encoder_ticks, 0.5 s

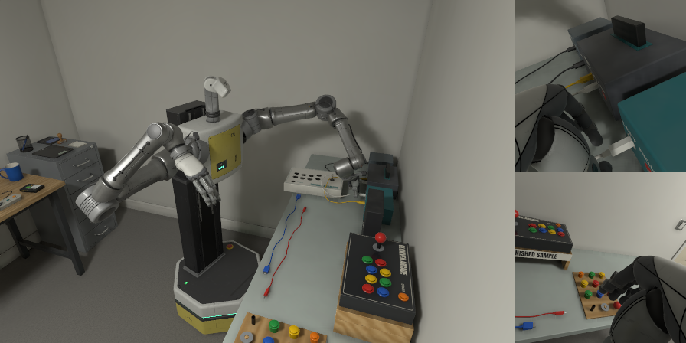R joints 4 83 49 132 -92 101 -121, 381 -381 333, 18 18 -97, 94 -33 12, 104, tips 9 -10 133, 25 112 135, 7 113 135, -11 113 131. L joints 95 57 -116 86 -104 82 -18, 647 390 37, 29 9 -95, 27 -96 -1, 10, tips 17 -32 122, 18 -69 124, 7 -47 77, -11 -44 71. Torso joints 643. Base. Camera 1080 -1024 904, -53 71 -47, 80 60 -1
2089,2998,2605,3545,997,3194,670,104,9,-10,133,25,112,135,7,113,135,-11,113,131,3130,2694,727,3023,866,2979,1840,10,17,-32,122,18,-69,124,7,-47,77,-11,-44,71,643,0,0,2048

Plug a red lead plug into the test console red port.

2088,2998,2604,3544,996,3194,669,104,9,-10,133,25,112,135,7,113,135,-11,113,131,3170,2699,742,3067,908,3050,1903,10,16,-33,122,18,-69,124,7,-47,79,-11,-44,71,643,0,0,2048
